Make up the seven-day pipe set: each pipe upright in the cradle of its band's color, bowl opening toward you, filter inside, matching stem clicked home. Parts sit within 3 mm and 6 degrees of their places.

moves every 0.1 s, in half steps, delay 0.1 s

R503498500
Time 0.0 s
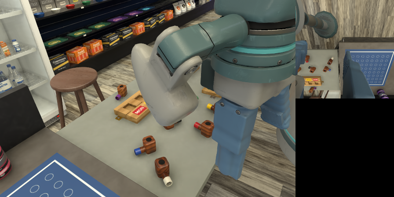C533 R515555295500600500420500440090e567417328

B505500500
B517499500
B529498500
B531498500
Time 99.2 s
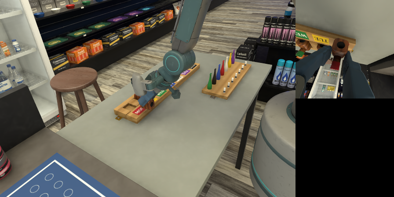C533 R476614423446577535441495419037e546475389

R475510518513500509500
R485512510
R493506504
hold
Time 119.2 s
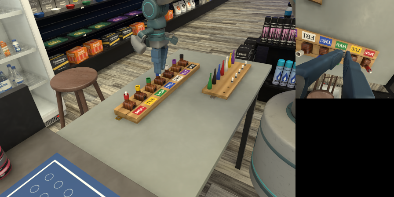C533 R493601458499600497440497420007e555478411

R403506486500500503500
R420514488
R442520492
R467520497
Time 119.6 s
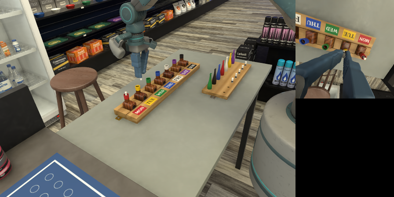C533 R474603455499600497440496420007e543488411

R487516499500500503500
R500510500
hold
hold
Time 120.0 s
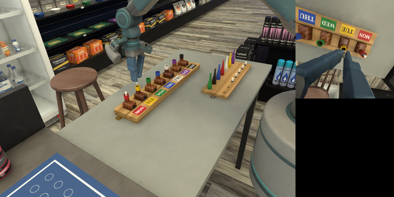C533 R471607455497600497440496420007e540492412

hold
hold
hold
R506496500
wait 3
R503506500
R503516500503500500500
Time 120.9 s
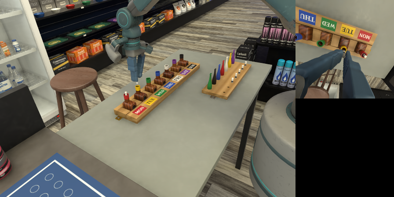C533 R471606455497600497440496420007e540492412

R503520500
R503520497
R504518498
R503516500501500501510
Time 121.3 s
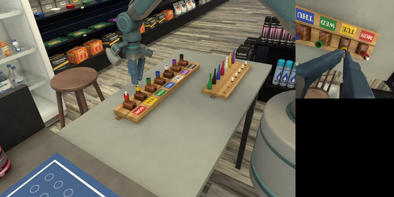C533 R471611455498600498440497420007e539493413

R501506499501500501509
hold
R501496499
hold
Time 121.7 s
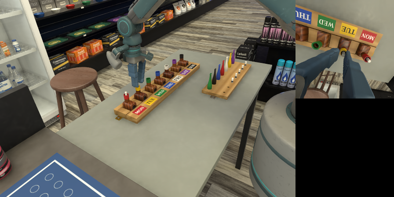C533 R471613455497600498440497420016e538494413

hold
hold
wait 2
R503482497
R507468498500500500505
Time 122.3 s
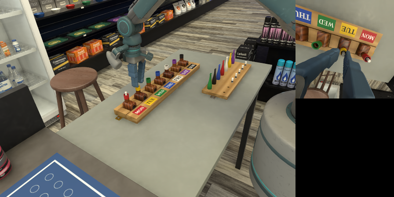C533 R471613455497600498440497420016e538494413

R534460505
R568464512
R594474520
R605488522
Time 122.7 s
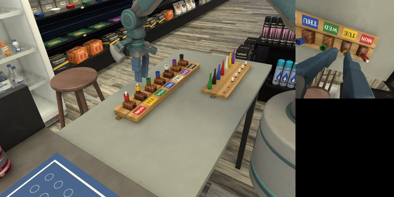C533 R478607456497600498440497420021e544488412

R611498522500500497500
R613498523
R613498523
R611496522501500499500
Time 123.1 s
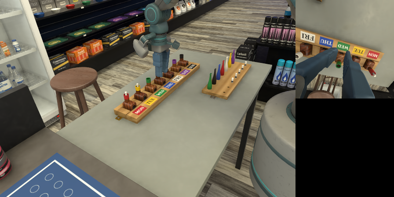C533 R500606461498600498441497420021e556479413

R611496522
R611496522
R611498522
R611498522
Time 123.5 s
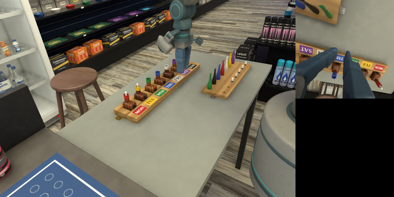C533 R524605466497600499441497420021e568473415

R611498522501500496500
R610496523
R610498523
R611498522
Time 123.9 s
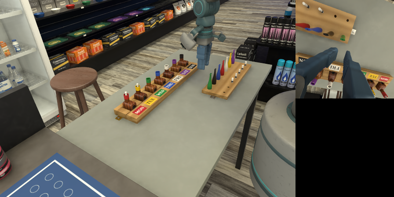C533 R547605471498600499441498420021e579470416

R610502521
R605508522
R594532520503500497500
R578554516
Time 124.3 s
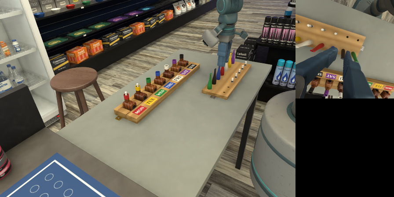C533 R571606475498600499441498420021e590468419

R550564508
R524560503
R508544500
R503526497
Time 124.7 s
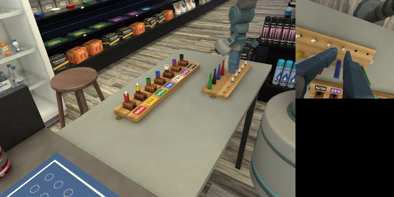C533 R582619478499600500441499420021e594474428

R500510497
R500502497
hold
hold
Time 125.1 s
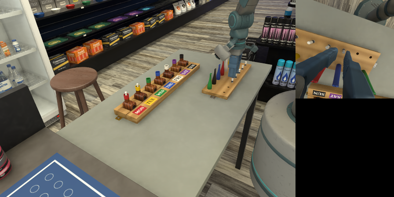C533 R583623478500600500441500420021e593476431

hold
hold
R496498496
hold
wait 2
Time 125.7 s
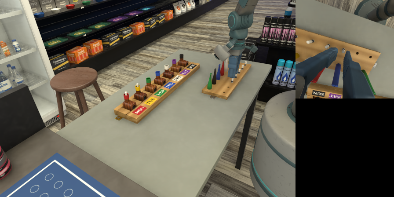C533 R582623478500600500441500420021e593476431

R501508496
R500520494
R498528496
R500526497
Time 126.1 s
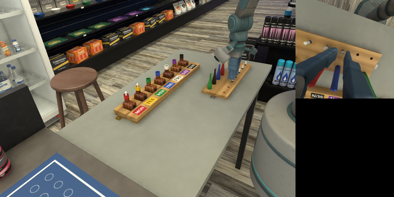C533 R582626478500600500441500420021e593478432

R501518499
R501508499
hold
hold
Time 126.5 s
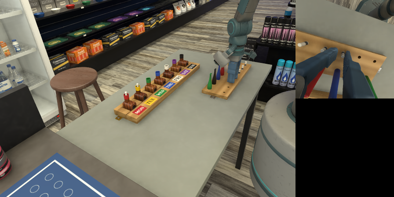C533 R582630478500600500441500420021e592481435

R500498497500500500479
hold
hold
hold
hold
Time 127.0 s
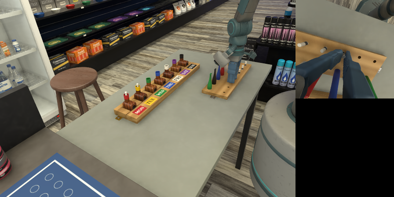C533 R583630478500600500441500420008e592481435

hold
hold
hold
R500482497
R497462497
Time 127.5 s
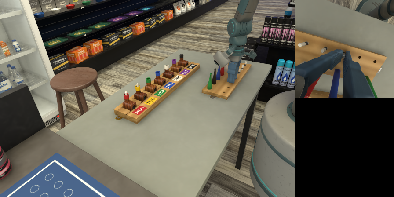C533 R583630478500600500441500420007e592481435

R494430497
R487408496
R467400497
R445406495
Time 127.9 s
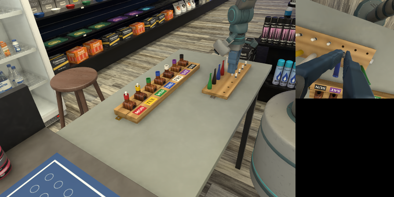C533 R581614478499600500441500420007e593473427

R419426493497500500500
R401448492
R391474491
R386490490
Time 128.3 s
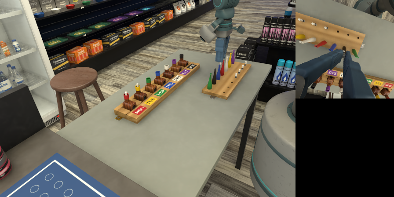C533 R563600477500600500440500420007e588467416

R384498490497500503500
R384498490
R384500490
R384500490
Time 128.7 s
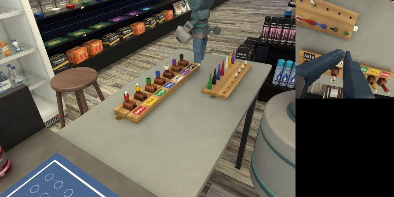C533 R538600475500600498440499420007e577471417

R384502490499500504500
R385502491
R386500490
R386500490
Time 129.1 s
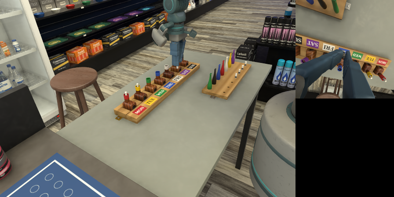C533 R514600473499600498441497420007e565477418

R388502491
R394506491499500504500
R412514492
R435520494
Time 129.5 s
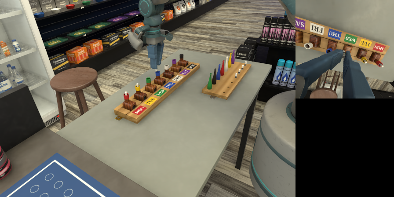C533 R490602471498600497440496420007e552485418

R462522497
R484518499
R497510500
hold
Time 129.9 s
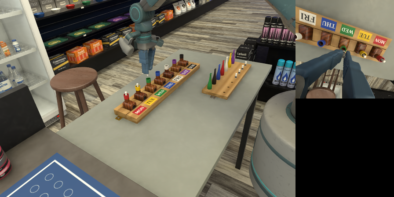C533 R482606471498600497440496420007e546492420

hold
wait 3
R507498501
hold
hold
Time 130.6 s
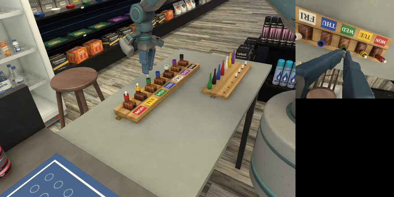C533 R483607471497600497440496420007e546492420

hold
R501506499
R501516499
R501522499499500501500
R503520497
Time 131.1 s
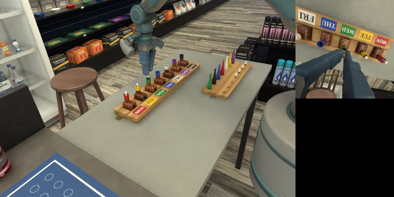C533 R483608471497600497440496420007e545493420

R504518498
R503514500501500501510
R501508499500500500509
R501502496500500500500
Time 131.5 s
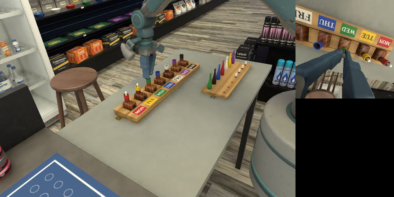C533 R483613471497600497441495420007e545495421

hold
hold
hold
hold
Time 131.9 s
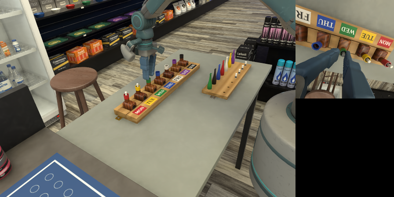C533 R483613471497600497441495420016e544495421

hold
R501482499
R506468500500500500505
R531460502
R562464506
